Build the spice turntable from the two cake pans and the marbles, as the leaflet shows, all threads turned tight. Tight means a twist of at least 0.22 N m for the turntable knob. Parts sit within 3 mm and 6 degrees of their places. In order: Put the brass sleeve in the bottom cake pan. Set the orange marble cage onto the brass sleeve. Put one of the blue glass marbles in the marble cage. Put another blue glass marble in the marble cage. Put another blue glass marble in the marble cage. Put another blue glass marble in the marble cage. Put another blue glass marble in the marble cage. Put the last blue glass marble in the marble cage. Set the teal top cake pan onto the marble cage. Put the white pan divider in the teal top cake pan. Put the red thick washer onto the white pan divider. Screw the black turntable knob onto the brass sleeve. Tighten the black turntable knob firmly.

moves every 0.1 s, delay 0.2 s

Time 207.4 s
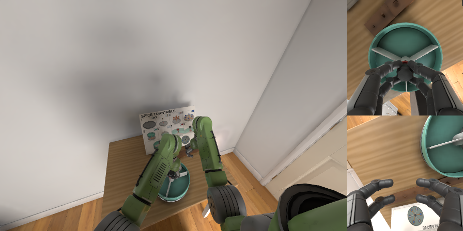C538 R536658355500600500400500497042t519471630i518529631m482529631r482471631e543616281 L497659328500600500591500459011t519513646i518486646m482486645r482514645e463607259

Lt500502500i500498500m500497500r500502500
Lt499507500i500494500m500493500r500506500
Lt499511501i500491501m500490501r500510501
Lt499511501i500491501m500490501r500511501
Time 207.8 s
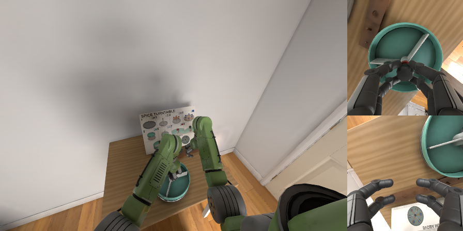C538 R536658355500600500400500498042t519471630i518529631m482529631r482471631e543616281 L497660328500600500574501433014t520515645i518484646m482484645r482516645e463607259

L499499498500499499500t500505501i500495501m500496501r500504501
L499498498500484499500
L499498499500463500500t500499500
L500499499500450500500i500501500m500501500
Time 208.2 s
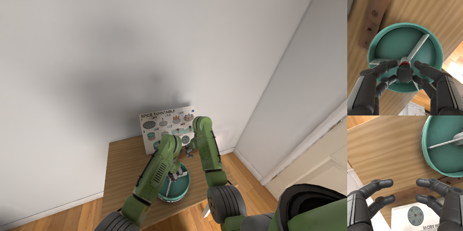C538 R536658355500600500400500497042t519471630i518529631m482529631r482471631e543616281 L497660327500600500575500433035t518526646i518475646m482474646r482526646e463607259

L500500499500447500500
L499500499500446500500
L499499499500446500500
L500499499500446500500
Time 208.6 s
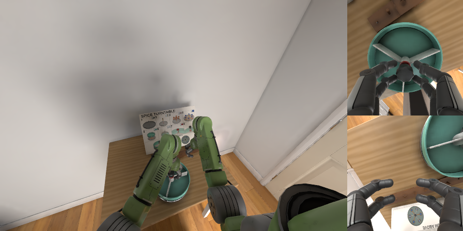C538 R536658355500600500400500498042t519471630i518529631m482529631r482471631e543616281 L497660327500600500600500500033t519525646i518476647m482475646r482525646e463612259

L500499499500446501500
L500500498500446500500
L500499498500447500500
L499499499500447500500
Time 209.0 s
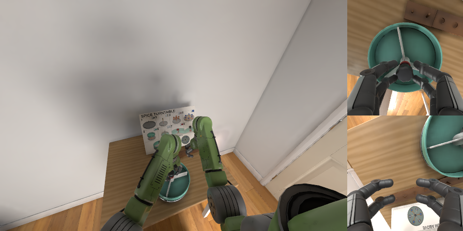C538 R536658355500600500400500497042t519471630i518529631m482529631r482471631e543616281 L497660328500600500577500564033t519525646i518476647m482475646r482525646e463615260

L499499499500446500500
L499500499500446500500e501505503
L499499499500446500500e500500502
L500499499500446500500e500499502
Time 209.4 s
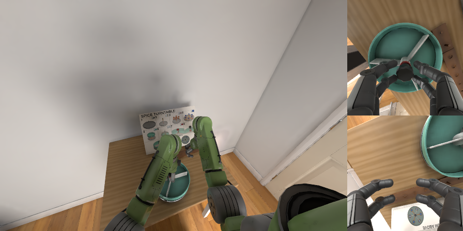C538 R536658355500600500400500497042t519471630i518529631m482529631r482471631e543616281 L497660327500600500510500600033t519525646i518476647m482475646r482525646e464619261

L500500499500446500500e500500502
L500500498500446500500e500500502
L499499498500446500500e500499501
L499499499500446500500e500499502
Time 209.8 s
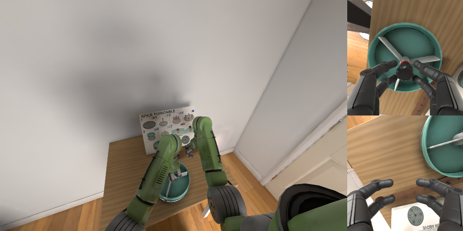C538 R536658355500600500400500498042t519471630i518529631m482529631r482471631e543616281 L497660328500600500436500577033t519525646i518476647m482475646r482525646e464619261

L499499499500446500500e500500502
L499499499500446500500e500500502
L500499499500446500500e500499501
L500499499500446500500e500500501
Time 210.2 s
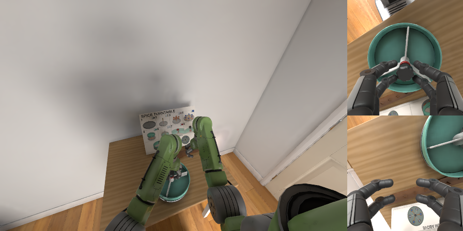C538 R536658355500600500400500497042t519471630i518529631m482529631r482471631e543616281 L497660327500600500400500509033t519525646i518476647m482475646r482525646e464619261

L500499499500447500500e500500500
L499499499501446500500e499500501
L499499499501446500500i500501500r500499500e499500500
L499500498500446500500t500494500i500505500m500506500r500494500e500501500
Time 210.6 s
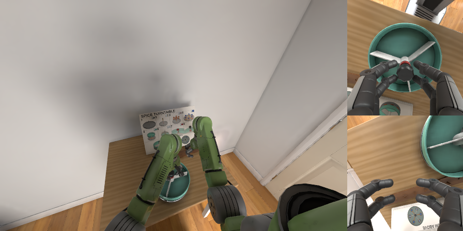C538 R536658355500600500400500497042t519471630i518529631m482529631r482471631e543616281 L497659327500600500423499436033t519525646i518476647m482475646r482525646e464619262

L499499498500447500500t500490500m500510500r500490500
L499499499500462500500t500493500i500505500r500495500
L500499499500483500500t500495500i500505500m500504500r500495500
L500500499500496500500t500501500i500505500m500500501r500497500
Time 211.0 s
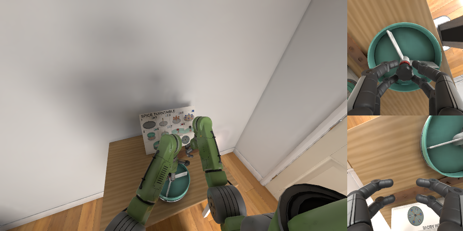C538 R536658355500600500400500498042t519471630i518529631m482529631r482471631e543616281 L497659327500600500490500401025t519520646i518479647m482480646r482520647e464620262

Lt500493497i500510496m500510496r500489496
L500499499500515499500t500484493i500521490m500523489r500477489
L499499499500536499500t500479490i500528485m500530484r500471484
L500499499501550500500i500525487m500527486r500474486
